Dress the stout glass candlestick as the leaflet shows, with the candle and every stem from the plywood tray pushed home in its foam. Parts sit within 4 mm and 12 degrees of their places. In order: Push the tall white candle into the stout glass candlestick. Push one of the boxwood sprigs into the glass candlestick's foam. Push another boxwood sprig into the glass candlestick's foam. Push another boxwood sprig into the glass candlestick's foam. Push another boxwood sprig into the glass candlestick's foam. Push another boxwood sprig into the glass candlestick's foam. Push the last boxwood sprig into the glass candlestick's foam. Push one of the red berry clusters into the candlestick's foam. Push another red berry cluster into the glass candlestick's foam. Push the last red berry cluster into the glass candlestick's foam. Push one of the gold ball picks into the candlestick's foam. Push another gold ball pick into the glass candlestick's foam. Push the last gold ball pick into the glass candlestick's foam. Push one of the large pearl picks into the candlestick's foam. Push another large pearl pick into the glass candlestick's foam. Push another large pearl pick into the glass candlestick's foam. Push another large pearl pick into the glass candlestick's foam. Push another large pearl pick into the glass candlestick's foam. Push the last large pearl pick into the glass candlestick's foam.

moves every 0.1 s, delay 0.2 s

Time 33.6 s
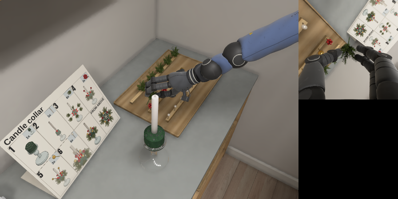C546 R509684428421560514438426474039t500470676i515533678m485530678e667567416

R530501471487489525500
R529502468489489524500
R525504466492491520500
R518504468495493516500
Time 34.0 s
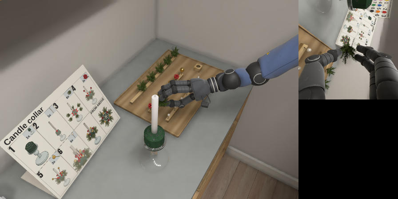C546 R521682416405530491471405487039t500470676i515533678m485530678e674572413

R508503474497496510500
R500502480498498506500
R498500488
R499499495500499501500
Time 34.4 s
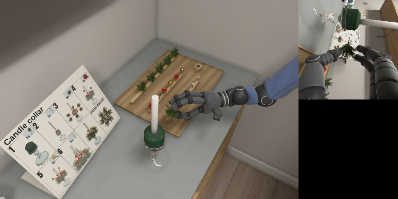C546 R528683404402508480493400494039t500470676i515533678m485530678e672582411

hold
hold
R499500496500502500500
R497500493500505500500
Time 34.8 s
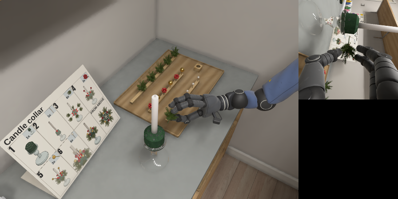C546 R527684401402506479495400494039t500470676i515533678m485530678e671584411

R495501489500509500500
R494501486500512501500
R494502485500511500500e492512498
R494502486500509500500
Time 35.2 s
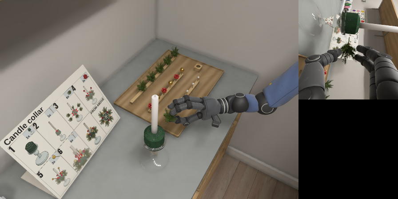C546 R526684399401506485495400495039t500470676i515533678m485530678e670585411

R494499489500506500500
R495500490
R495498491
R495499491
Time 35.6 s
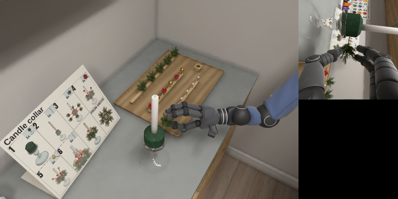C546 R523686394400506498494400495039t500470676i515533678m485530678e668589410

R496499492
R497499492
R498498494
R499498496
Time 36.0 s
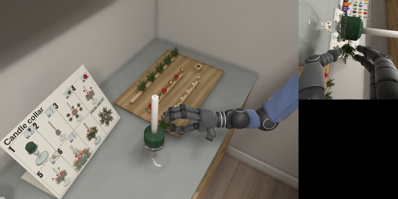C546 R521686391400506499494400495039t500470676i515533678m485530678e666591410

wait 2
R500499498t500502500i500498500m500498500
Rt500499500i500499500m500499500
R501499499t500498500i500502500m500502500
Rt500497500i500503500m500503500
Rt500496500i500504500m500504500
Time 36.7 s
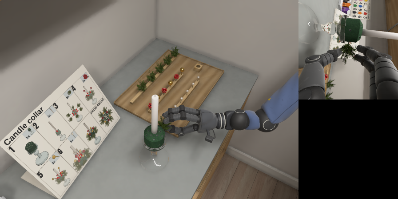C546 R520686390400506499494400495040t500469676i515533678m485530678e666591410

Rt500491500i500508500m500509500
Rt500486500i500512500m500514500
R503498499t500487500i500509500m500512500
R512497499
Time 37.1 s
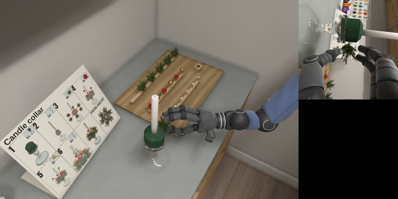C546 R520686390400506499494400495053t500463676i515539678m485537678e666591410

R523497499
R534495501
R540491504
R541484509e524476500
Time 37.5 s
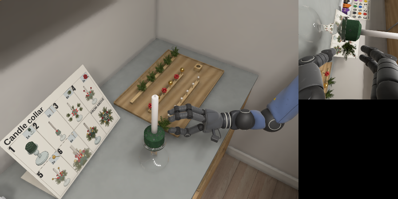C546 R527685390400506499494400496071t500452676i515546678m485546678e669589410

R540477514501500500500
R535472519502501500500
R531470521502502498500
R530464527503503496500
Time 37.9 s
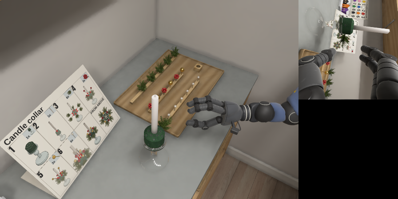C546 R544678395400507500493400495072t500452676i515546678m485546678e681579409

R530458532505505494500
R528456535507507492500
R525455536508508491500
R520456538509509489500
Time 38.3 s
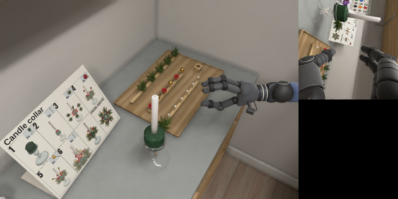C546 R557663408401514507486402490072t500452676i515546678m485546678e696559406

R516458539509510488500e535460477
R510460541509511488500
R505463543510512487500
R497469544510512486500
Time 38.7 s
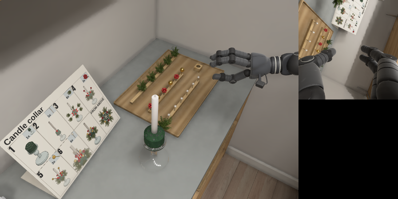C546 R566646425407528523468407481072t500452676i515546678m485547678e713538397

R488478542509512486500
R478489538509512487500
R469501532509512487500
R461514525509512485500
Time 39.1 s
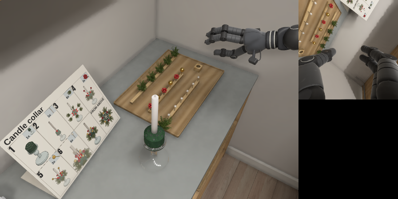C546 R564635445419540543447419476072t500452676i515546678m485547678e719531392

R456523519509513484500
R456528512509513484500
R458530506508513484500
R461531501507513485500
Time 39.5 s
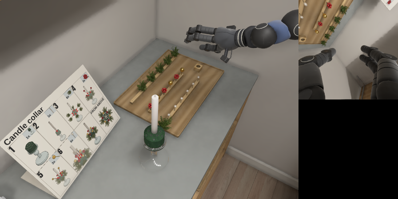C546 R548643457438549561427436477072t500452676i515546678m485547678e705544402

R462533498507512485500e431545521
R464533496506511486500
R465531495505510487500
R467532494505509487500
